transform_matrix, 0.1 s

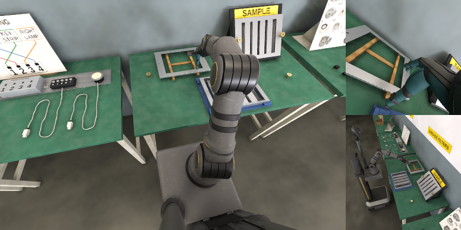R 607 -130 107, 10 3 -99, 96 -26 9, 81, tips 13 -10 103, 20 89 104, 5 89 105. Base. Camera 5 144 602, 49 -11 -87, -22 -98 0
matrix: 0.260 0.960 0.104 0.607 0.964 -0.264 0.028 -0.130 0.055 0.093 -0.994 0.107; gripper: 0.081; thumb: 0.013 -0.010 0.103; index: 0.020 0.089 0.104; middle: 0.005 0.089 0.105
base: 0.000 0.000 0.000

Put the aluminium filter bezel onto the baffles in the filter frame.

matrix: 0.048 0.996 0.074 0.618 0.999 -0.048 0.001 -0.082 0.004 0.074 -0.997 0.111; gripper: 0.080; thumb: 0.013 -0.010 0.104; index: 0.020 0.089 0.105
